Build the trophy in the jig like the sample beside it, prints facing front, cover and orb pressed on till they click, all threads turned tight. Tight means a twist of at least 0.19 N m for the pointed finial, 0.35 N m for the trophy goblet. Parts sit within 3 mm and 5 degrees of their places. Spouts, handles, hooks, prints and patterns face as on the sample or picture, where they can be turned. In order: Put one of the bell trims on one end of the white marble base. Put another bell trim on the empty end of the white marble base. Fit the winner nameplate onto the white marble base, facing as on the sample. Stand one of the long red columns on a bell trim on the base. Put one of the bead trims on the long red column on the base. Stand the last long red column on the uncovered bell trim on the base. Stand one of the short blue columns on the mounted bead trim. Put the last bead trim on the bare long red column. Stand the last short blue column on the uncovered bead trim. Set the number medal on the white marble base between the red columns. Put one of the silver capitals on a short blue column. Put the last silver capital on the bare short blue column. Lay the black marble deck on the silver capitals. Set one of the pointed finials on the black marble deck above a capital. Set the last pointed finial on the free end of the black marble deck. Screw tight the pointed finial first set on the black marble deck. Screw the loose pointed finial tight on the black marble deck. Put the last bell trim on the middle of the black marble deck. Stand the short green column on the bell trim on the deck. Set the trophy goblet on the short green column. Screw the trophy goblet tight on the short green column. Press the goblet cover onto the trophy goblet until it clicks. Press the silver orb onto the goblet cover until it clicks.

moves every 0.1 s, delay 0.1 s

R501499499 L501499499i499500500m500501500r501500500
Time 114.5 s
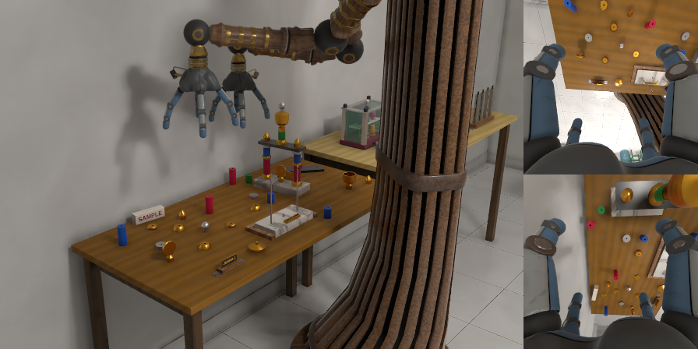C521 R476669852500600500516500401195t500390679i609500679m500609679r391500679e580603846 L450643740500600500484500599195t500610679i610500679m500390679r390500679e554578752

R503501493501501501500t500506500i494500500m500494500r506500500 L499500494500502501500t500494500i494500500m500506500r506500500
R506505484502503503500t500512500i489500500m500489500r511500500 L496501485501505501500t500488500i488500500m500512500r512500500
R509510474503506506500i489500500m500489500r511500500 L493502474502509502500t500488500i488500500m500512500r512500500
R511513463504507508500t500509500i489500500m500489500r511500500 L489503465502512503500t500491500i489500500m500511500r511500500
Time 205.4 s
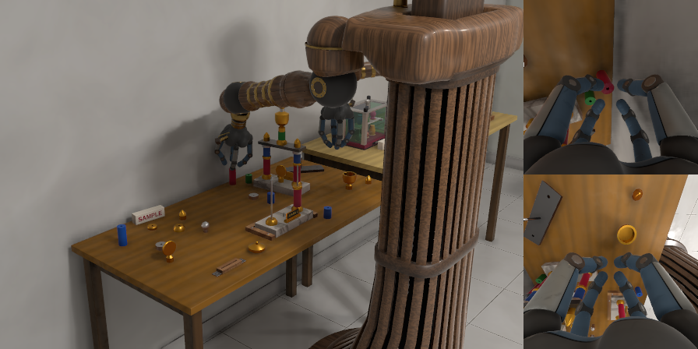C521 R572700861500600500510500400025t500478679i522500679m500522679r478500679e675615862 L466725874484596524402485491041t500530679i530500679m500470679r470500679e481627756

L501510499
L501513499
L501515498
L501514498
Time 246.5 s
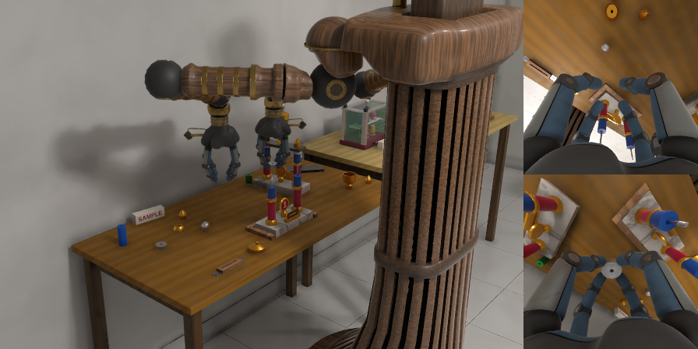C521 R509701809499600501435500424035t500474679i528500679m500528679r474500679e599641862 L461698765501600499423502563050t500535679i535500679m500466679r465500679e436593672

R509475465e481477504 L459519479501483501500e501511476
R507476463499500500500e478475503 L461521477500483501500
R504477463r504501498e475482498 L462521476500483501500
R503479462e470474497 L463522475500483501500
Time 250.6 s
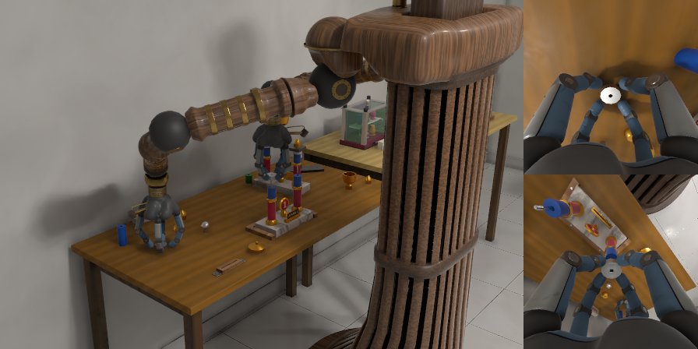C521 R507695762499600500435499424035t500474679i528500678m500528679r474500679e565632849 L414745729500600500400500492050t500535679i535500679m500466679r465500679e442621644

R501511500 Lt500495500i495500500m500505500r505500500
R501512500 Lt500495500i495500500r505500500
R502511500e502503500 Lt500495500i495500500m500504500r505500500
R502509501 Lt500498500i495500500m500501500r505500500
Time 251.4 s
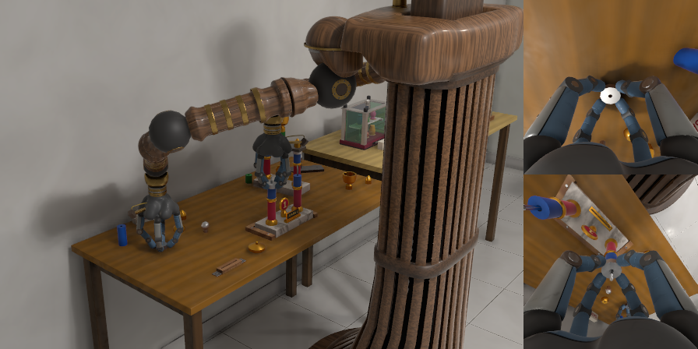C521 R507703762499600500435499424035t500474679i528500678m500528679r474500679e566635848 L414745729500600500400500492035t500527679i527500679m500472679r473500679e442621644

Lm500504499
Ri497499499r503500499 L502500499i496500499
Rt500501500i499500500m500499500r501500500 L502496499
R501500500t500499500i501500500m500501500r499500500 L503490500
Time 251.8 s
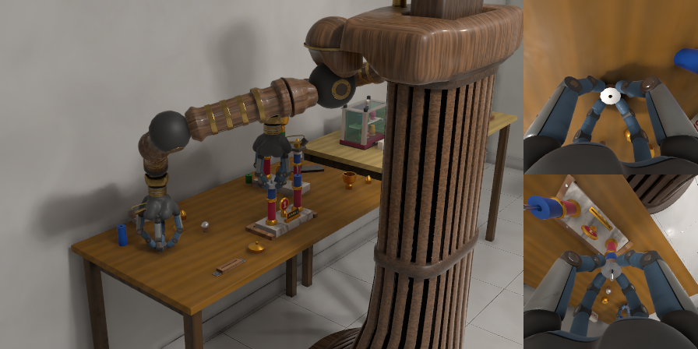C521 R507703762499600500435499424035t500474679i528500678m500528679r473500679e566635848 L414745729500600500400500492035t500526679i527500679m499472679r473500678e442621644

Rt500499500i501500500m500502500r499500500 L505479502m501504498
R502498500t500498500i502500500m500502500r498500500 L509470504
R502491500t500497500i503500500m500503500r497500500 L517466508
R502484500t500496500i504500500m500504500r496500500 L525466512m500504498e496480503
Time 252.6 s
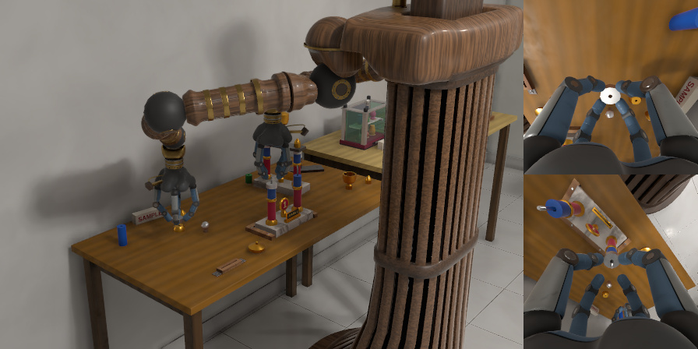C521 R507692762499600500435499424042t500470679i531500679m500531679r469500679e565631849 L429722737499600500400499492035t500526679i527500679m500472678r473500678e440608643

R526487521500499500500t500502499i497500499m500497499r503500499 L536478518
R535490530t500503498i494500497m500494497r506500497e540494525 L537479519e496493517
R539494536t500502500i496500500m500496500r502500500e549494527 L538480519e496493520
R538496539500499499500t500503499i496500499m500496499r504500499e554496525 L538481519e495495521
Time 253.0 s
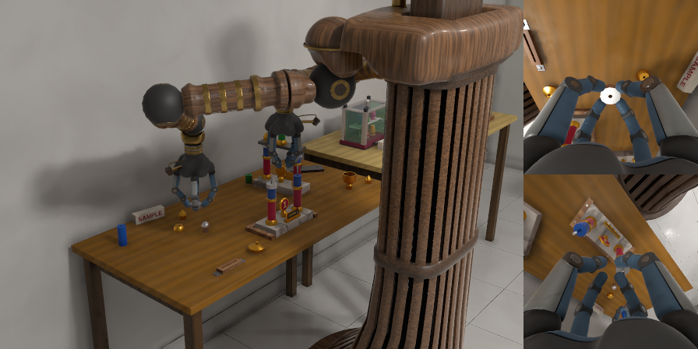C521 R519687773498600500435499424025t500478678i523500677m500523678r478500678e576628857 L445713746499600500400499492035t500526679i527500679m500472678r473500678e439603648

R536498541500499499500t500502499m500497499r503500499e557495522 L538483518e497497522
R534499542500499499500t500500501i500500501m500499501r501500501e559493519 L537483518e497497525
R532501544t500500501i499500500m500499500r501500500e561493515 L538484518500500500500e497498527
R529501545500499499500t500501500i498500499m500498499r502500499 L538485519e498500529
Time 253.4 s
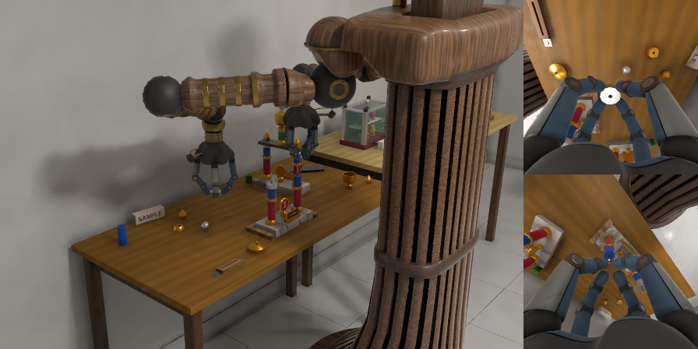C521 R534686792499600499437498423020t500480678i520500678m500520678r481500678e602626868 L461705754499600500400499492035t500526679i527500679m500472678r473500678e437601657

R527502546t500500501i499500500m500500501r499500500 L539485519e499500532
R525503548501499500500i500500501m500501501 L539486519e499498532
R522503549501499500500t500500501 L539486519
R520504549 L538486519
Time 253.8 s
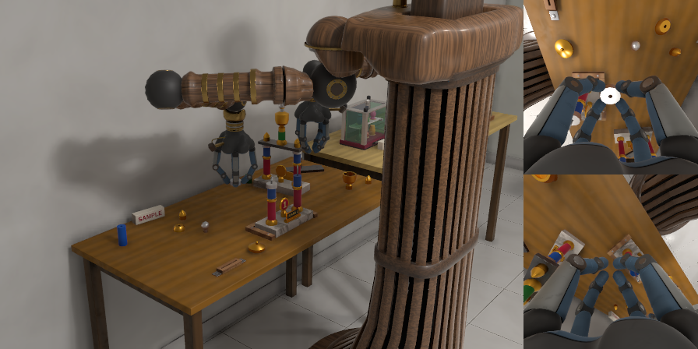C521 R545688813499600499438498422020t500480679i520500678m500520679r481500678e629623871 L477699763499600500400499492035t500526679i527500679m500472678r473500678e436599670

R517505550501499499500 L539487518
R514505551 L538487518e505500538
R511505551501499500500 L538488518e506497539
R509506551501499500500 L539488518t500498499i495500497
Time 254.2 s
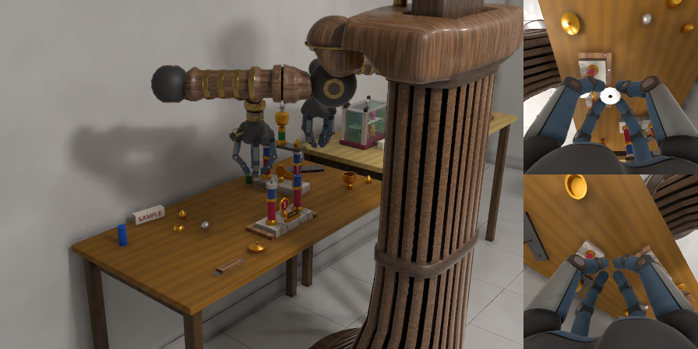C521 R552690836500600499439499421020t500480679i520500679m500520679r480500678e649619870 L494693772499600500400499492035t500526679i527500679m500472678r473500678e437599686

R506507551 L539489518
R503508551501499500500e508494499 L539490518500500500500
R500509551 L538491518
R498509551 L538492518e516500541
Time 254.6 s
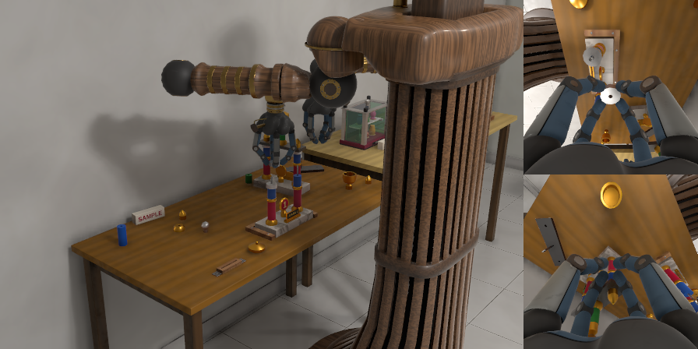C521 R554694859500600499440499420020t500480679i520500679m500520679r480500678e658618868 L511689781498600499400498492035t500527679i527500678m500472678r473500679e441599704

R495511550501499500500 L535493517e517499538
R493512550 L531495514
R490514549 L525499510
R488516547502499501500 L519503507
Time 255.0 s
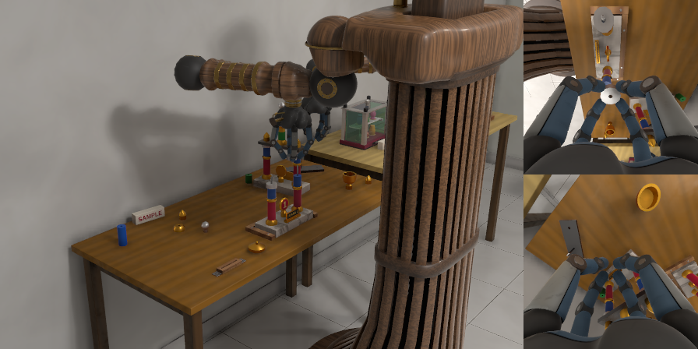C521 R551700883500600498441499419020t500480679i520500679m500520679r480500678e655618869 L526687788498600499400498492035t500527679i527500678m500472678r473500679e448599721

R485518545 L511504504
R484521544e468507505 L505504501
R483525539502499500500 L502502500
R484528533
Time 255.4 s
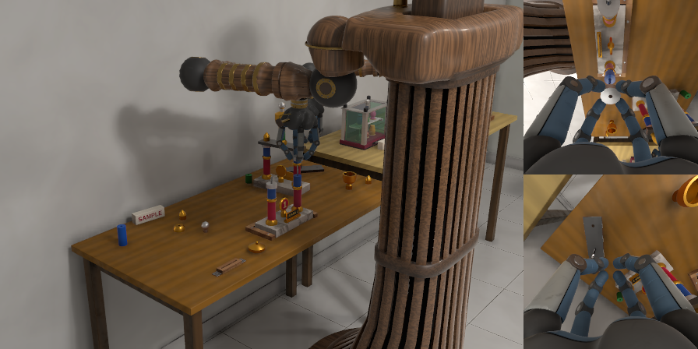C521 R545709903500600498442499418020t500480679i520500679m500520679r480500678e645621870 L530688791499600499400499492035t500527679i527500678m500472678r473500679e451601727

R488528522 L500500498
R492525512
R495519505
R497512500
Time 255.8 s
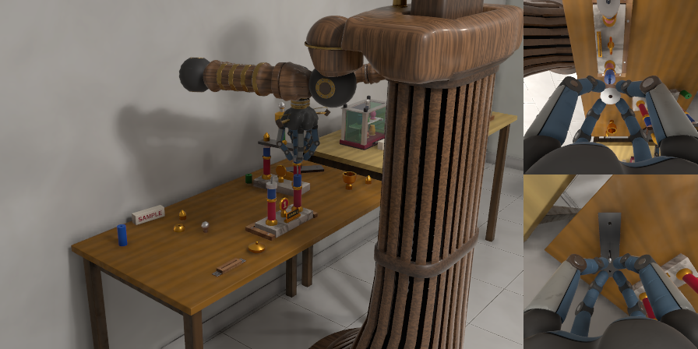C521 R541721913500600499443499418020t500480679i520500679m500520679r480500678e634627870 L530689791499600500400499492035t500527679i527500678m500472678r473500679e451601727

R498504498
hold
hold
R500499498
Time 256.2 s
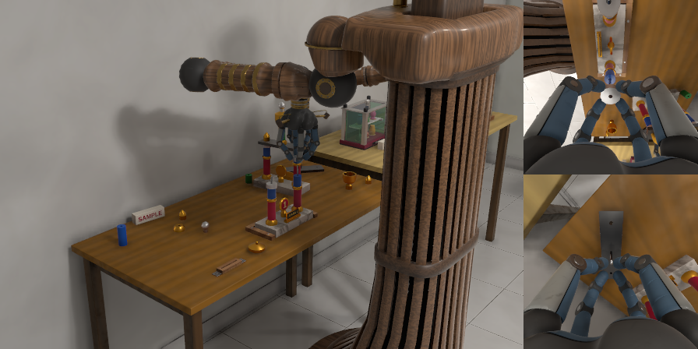C521 R540723913500600500443500418020t500480679i520500679m500520679r480500678e633629870 L530689791499600500400499492035t500527679i527500678m500472678r473500679e451601727

hold
Lt500497499i496500499
R499498498 L500499498
R499498497 L499500497
hold
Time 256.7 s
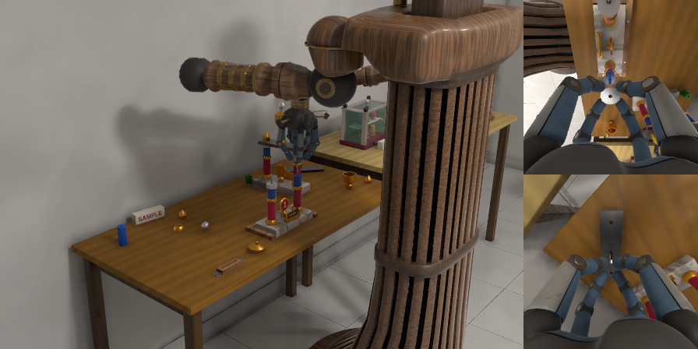C521 R540723913500600500443500418020t500480679i520500679m500520679r480500678e633629870 L530689790499600500400499492035t500527679i527500679m500472678r473500679e451601727

hold
hold
R500502499 L501502498
R500505498e493500501 L501505498
R500509498e492503500 L501507498
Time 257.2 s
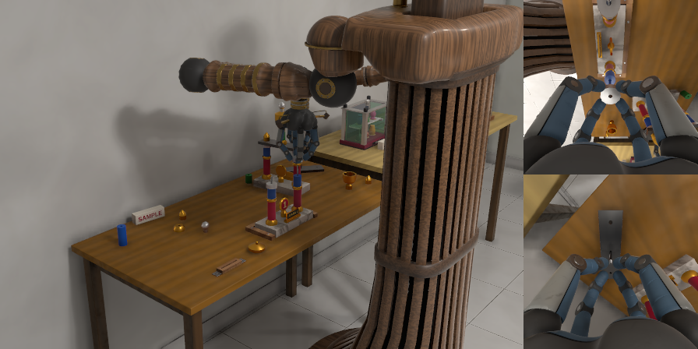C521 R540724913500600500443500418020t500480679i520500679m500520679r480500678e633629870 L530689790499600500400499492035t500527679i527500679m500472678r473500679e451602726

R500512499 L501508499501500501500
R501517499 L501507499
R501519499 L501506498
R501519499 L500505498
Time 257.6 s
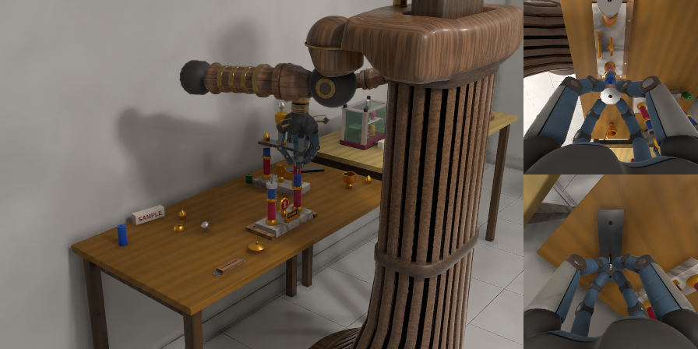C521 R540728912500600500443500418020t500480679i520500679m500520679r480500678e631631869 L531693790498600500400498492035t500527679i527500679m500472678r473500679e451604727

R500518499 L500504498
R500517499
R500514499
R500510498 L500499499
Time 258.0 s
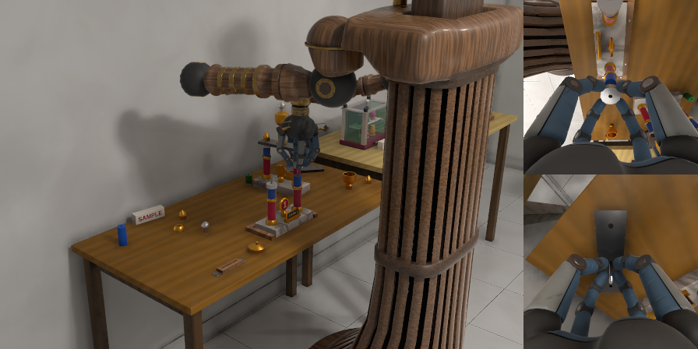C521 R540738913500600500443500418020t500480679i520500679m500520679r480500678e629636867 L531695790498600500400498492035t500527679i527500679m500472678r473500679e451605727

R501506499e493501500
R501502499e493498502
Rt500499500e495502500
hold
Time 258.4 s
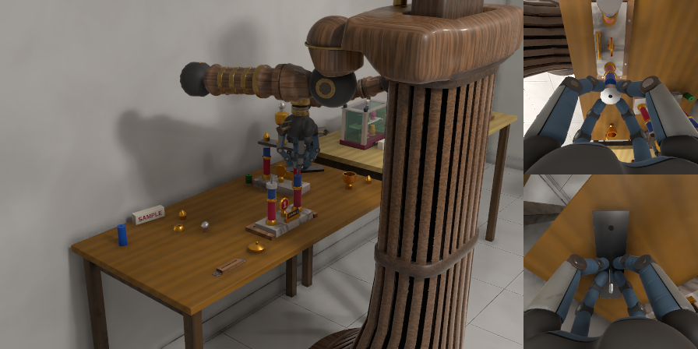C521 R540742913500600500443500418018t500482679i520500679m500520679r480500678e628637867 L531695790498600500400498492035t500527679i527500679m500472678r473500679e451605727

R500499498500500500500 Lm500503499
Rt500498500
L500502499
L500505499e501502501
